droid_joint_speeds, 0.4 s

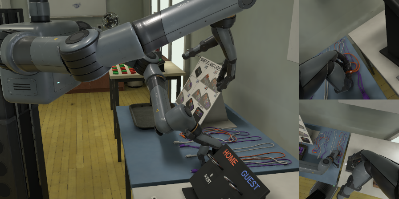R joints 80 49 -44 57 -88 107 -152, 588 -138 385, -62 24 -75, 78 15 -61, 96, tips 17 -13 122, 29 106 123, 6 107 125, -18 107 121. L joints 63 31 -92 84 26 -67 115, 631 25 0, 8 -9 -99, -92 -38 -4, 0, tips 17 -34 107, 25 -55 109, 6 -44 65, -13 -42 58. Torso joints 656. Base. Camera 598 -975 558, -18 94 -30, 98 18 -1

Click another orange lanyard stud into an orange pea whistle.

[-0.01, 0.00, 0.00, 0.01, 0.00, 0.00, 0.01, 0.00, 0.000, 0.000, 0.000, 0.000, 0.000, 0.000, 0.000, 0.000, 0.000, 0.000, 0.000, 0.000, 0.48, 0.03, -0.55, 0.10, 0.36, 0.20, 0.35, 1.00, 0.000, 0.000, 0.000, 0.000, 0.000, 0.000, 0.000, 0.000, 0.000, 0.000, 0.000, 0.000, 0.003, 0.000, 0.000, 0.000]
